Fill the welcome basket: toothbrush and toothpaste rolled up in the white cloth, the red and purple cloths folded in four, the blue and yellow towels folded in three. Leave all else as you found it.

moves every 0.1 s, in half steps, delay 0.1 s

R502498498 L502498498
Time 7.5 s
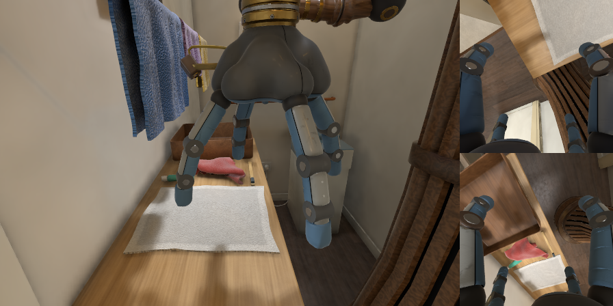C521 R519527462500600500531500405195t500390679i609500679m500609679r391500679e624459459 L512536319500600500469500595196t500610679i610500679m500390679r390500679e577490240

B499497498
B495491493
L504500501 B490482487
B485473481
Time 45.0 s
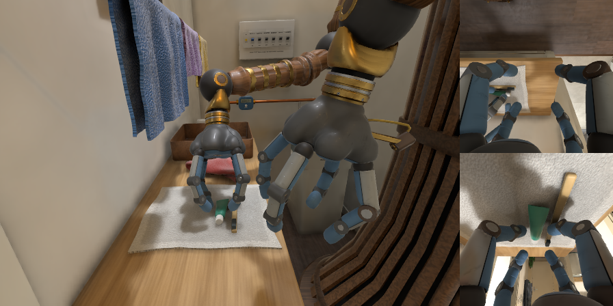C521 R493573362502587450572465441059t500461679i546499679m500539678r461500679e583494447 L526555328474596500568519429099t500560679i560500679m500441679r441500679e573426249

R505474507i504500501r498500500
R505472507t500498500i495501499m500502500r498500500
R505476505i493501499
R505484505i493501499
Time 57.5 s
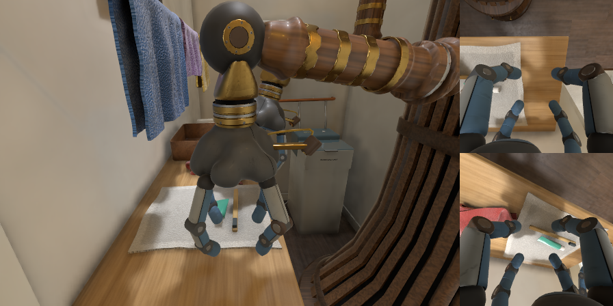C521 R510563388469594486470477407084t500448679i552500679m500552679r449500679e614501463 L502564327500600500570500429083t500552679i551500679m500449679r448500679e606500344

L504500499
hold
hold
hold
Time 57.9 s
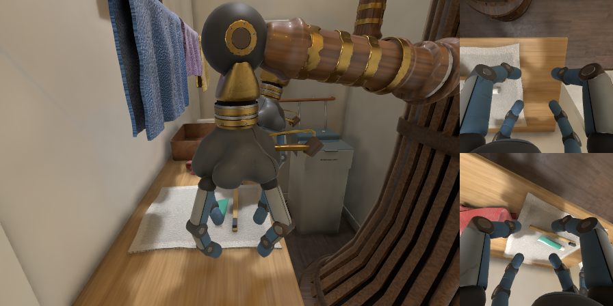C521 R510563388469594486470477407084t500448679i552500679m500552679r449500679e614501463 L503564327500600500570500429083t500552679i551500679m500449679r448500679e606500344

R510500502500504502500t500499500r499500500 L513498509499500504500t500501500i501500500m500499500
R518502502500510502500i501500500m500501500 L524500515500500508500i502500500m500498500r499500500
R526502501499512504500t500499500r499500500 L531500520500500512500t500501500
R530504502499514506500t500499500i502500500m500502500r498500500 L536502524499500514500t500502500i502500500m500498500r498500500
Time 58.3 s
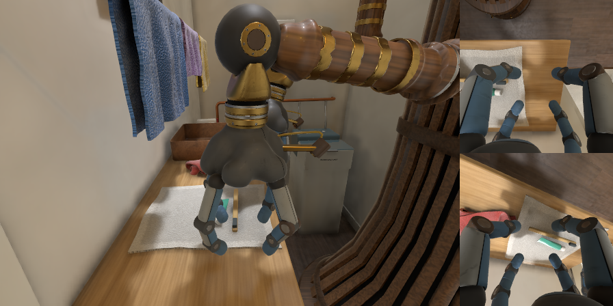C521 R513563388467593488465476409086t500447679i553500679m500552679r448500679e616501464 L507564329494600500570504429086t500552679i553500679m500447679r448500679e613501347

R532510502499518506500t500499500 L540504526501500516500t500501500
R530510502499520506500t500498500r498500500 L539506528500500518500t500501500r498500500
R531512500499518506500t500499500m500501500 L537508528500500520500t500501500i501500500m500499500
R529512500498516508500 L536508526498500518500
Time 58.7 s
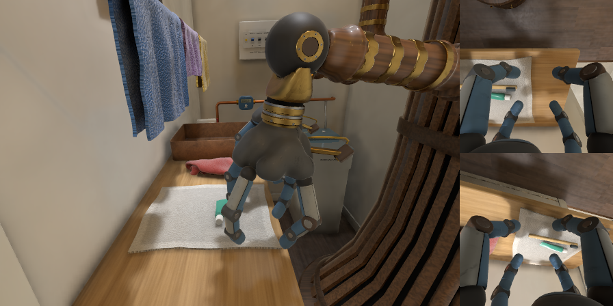C521 R519566388461592492454473415089t500446679i554500679m500554679r446500679e621501467 L514566335481598500569514429088t500554679i554500679m500446679r446500679e630500354

R518506500499510506500 L524504515500500512500
L509500506e517498495
Le503502484
hold
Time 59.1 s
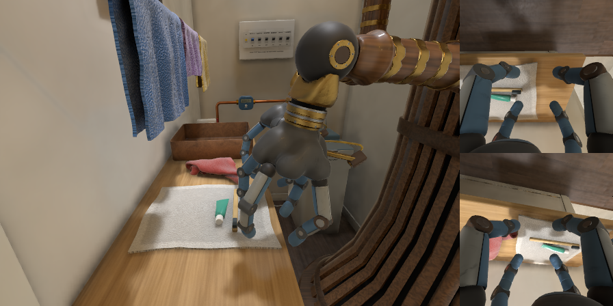C521 R521567388458591493451472418089t500446679i554500679m500554679r445500679e622501468 L517566337476597500568517429089t500555679i554500679m500446679r445500679e637499355

Rt500499500i501500500 Lm500499500e501500486
R510504502500506502500m500501500 L513502509499500506500
R518510502499512506500 L524506521499502514500t500501500i501500500r499500500e553488501
R520514502498514508500t500499500i501500500m500501500r499500500 L530510524500500518500m500499500e563484502
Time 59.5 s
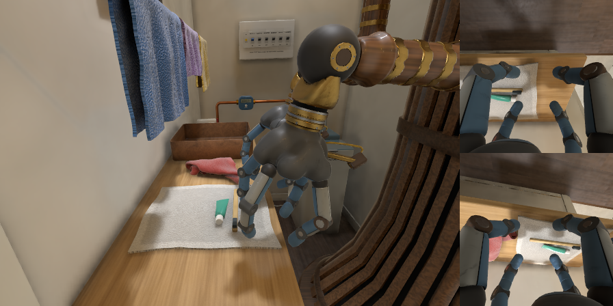C521 R523568388456590496447470421091t500445679i555500679m500555679r445500679e623501469 L520568340470595500566521428091t500555679i555500679m500445679r445500679e643498354

R516514501498512508500 L526510524500500518500i501500500
R508518500498510508500 L518514520501500516500e549484502
R504522499499510506500 L511518518499500516500e542486496
R502526498499508506500 L509526518499500516500
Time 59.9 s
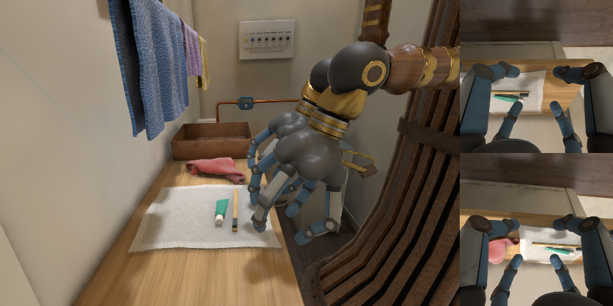C521 R524572388452587498442467425092t500444679i555500679m500555679r445500679e624501469 L522570343459591500564529428092t500555679i555500679m500444679r445500679e654494354

R502528500498508508500 L511532518501500516500
R502530500498506508500 L509534518501500516500
R504528499499506506500 L509534516499500514500
R504524499499504506500 L508530512500500512500
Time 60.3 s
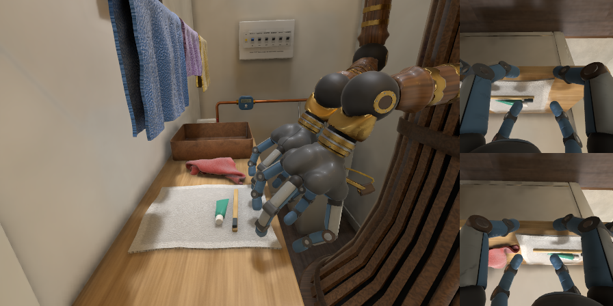C521 R524579388447585500440463429092t500444679i555500679m500555679r445500679e624501469 L523578347449586500560536428092t500555679i555500679m500444679r445500679e660492355

R502522500499502504500 L507526507500500508500
R500518500 L503520505
R500512502 L500514502
R500510502 L500510500
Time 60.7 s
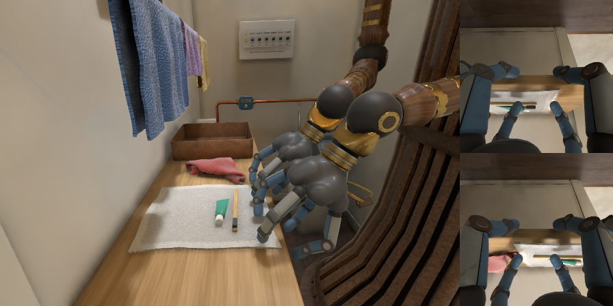C521 R524583388446584501440462430092t500444679i555500679m500555679r445500679e624501468 L524583348446584500559538429092t500555679i555500679m500444679r445500679e660491354

R500510500 L502508500
R500508500 L502508500
R502506500 L502508500
R502506502 L502506500
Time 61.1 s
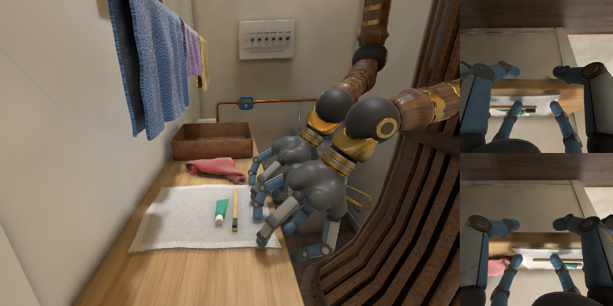C521 R524585388446584501440462430092t500444679i555500679m500555679r445500679e623501468 L524585348446584500559538429092t500555679i555500679m500444679r445500679e660492354

L500502502
R502502502
L502500500
Lr500500499
hold
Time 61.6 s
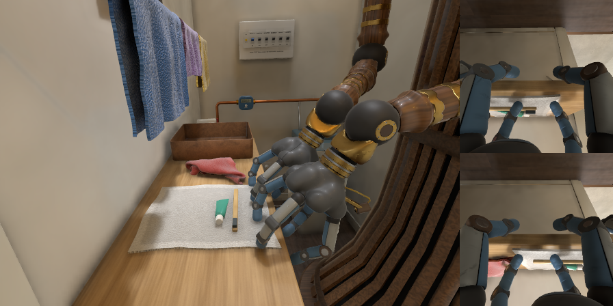C521 R524586388445584501440462430092t500444679i555500679m500556679r445500679e623501468 L523585348446584500559538429092t500555679i555500679m500444679r444500678e659492354

hold
L502502500r500501500
R502502500
R502504498500502500500r499499500 L500502500500500502500
Rr499499500 L500504500m501501500
Rr500499499 L502504500
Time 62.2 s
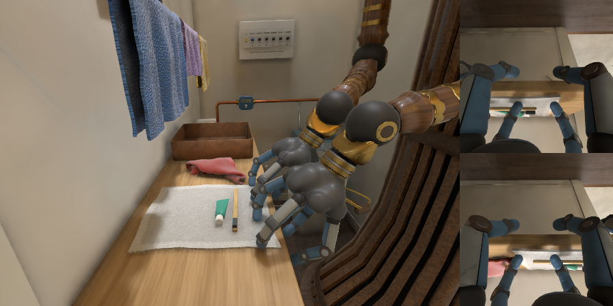C521 R524586388445584501440461430092t500444679i555500679m499556679r443501679e623501468 L523586348445584501558539428092t500555679i555500679m500444679r444500678e660492354

R504502501 L506502501
R508502502m502500500 L508502502
R512502502r501498500 L512502500
R516502501500500498500 L518502500
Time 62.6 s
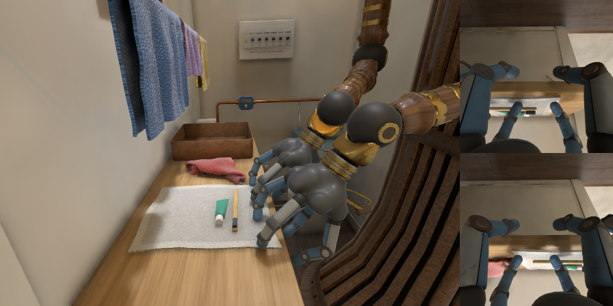C521 R525586388445584501440461430093t500444679i555500679m498557679r443501678e623501468 L524586348445583501558539429093t500555679i555500679m499443679r444500679e661491354

R520502500m503498500r502498500 L520502500r501502501
R522502500 L520502500m502503500
R522502500 L522502500m503503499
R522502500m504497499r502498500 L524502501r502502500
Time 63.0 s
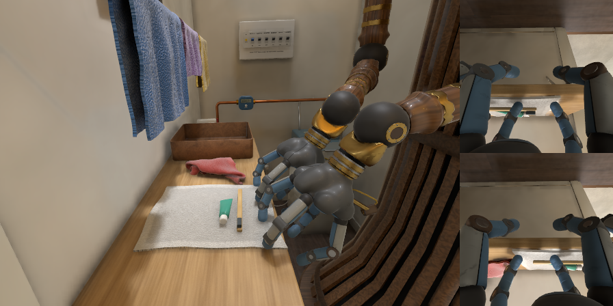C521 R528586387445584501440461430093t500444679i555500679m499557679r443500678e625501469 L528586348445583500558539428092t500555679i555500679m499444679r443499680e664490354

R524502503 L522502500
R522502502 L520502500r503502499
R520502500 L520502500m503502500
R518502500 L518502502r503502499
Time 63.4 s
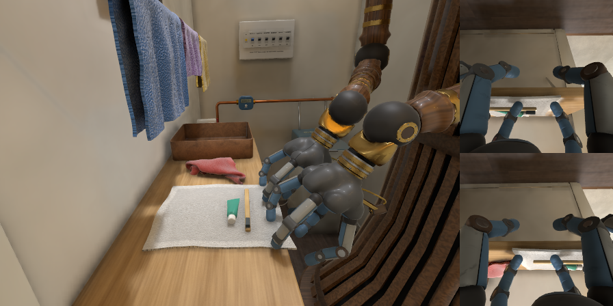C521 R532586387445584501440461430093t500444679i555500679m500556678r444500679e627500471 L532586347445583500558539428092t500555679i555500679m500444678r444500679e667488354

R514502501 L514502501
R510502502m503497500 L510502500
Rr502498501 Lr502502500
hold
